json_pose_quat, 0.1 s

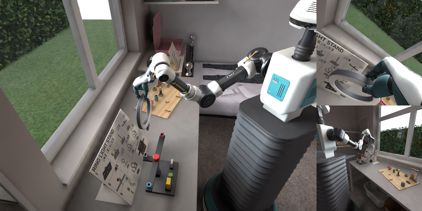R 612 -346 393, 0 0 -100, 78 -63 0, 17, tips 14 32 127, 21 63 129, 3 63 130, -10 40 67, -21 39 60. Base. Camera 865 454 1002, -31 -72 -63, -90 42 -4
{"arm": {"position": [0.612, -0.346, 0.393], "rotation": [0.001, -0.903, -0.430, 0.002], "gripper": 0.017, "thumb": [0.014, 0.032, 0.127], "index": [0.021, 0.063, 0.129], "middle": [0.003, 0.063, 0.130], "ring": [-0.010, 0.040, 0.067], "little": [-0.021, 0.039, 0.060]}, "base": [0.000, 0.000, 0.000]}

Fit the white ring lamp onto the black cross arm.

{"arm": {"position": [0.605, -0.340, 0.399], "rotation": [-0.002, -0.903, -0.430, 0.000], "gripper": 0.002, "thumb": [0.016, 0.062, 0.116], "index": [0.020, 0.048, 0.125], "middle": [0.004, 0.050, 0.125]}}
